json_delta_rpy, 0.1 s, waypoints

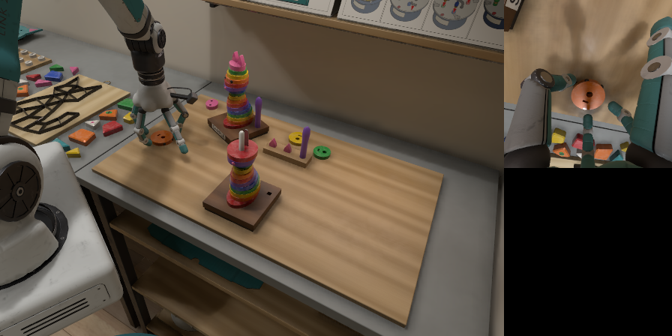R 397 354 34, -1 0 -100, -98 20 1, 71, tips 0 -43 147, 112 -36 130, 26 36 146, -26 35 147, -113 -37 129. Base. Camera 157 -409 570, 44 62 -65, 83 -56 3

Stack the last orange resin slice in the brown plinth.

{"arm": {"position": {"x": -0.3, "y": -0.3, "z": -7.6}, "grip": 0.29, "thumb": {"thumb_x": 0.0, "thumb_y": 11.0, "thumb_z": 0.0}, "index": {"index_x": -0.3, "index_y": 0.3, "index_z": 0.1}, "middle": {"middle_x": -8.4, "middle_y": -11.1, "middle_z": 0.0}, "ring": {"ring_x": 7.0, "ring_y": -10.1, "ring_z": 0.0}, "little": {"little_x": 0.6, "little_y": 0.4, "little_z": 0.8}}, "base": {"forward": 0.1, "left": 0.0, "turn_left": 0.0}}
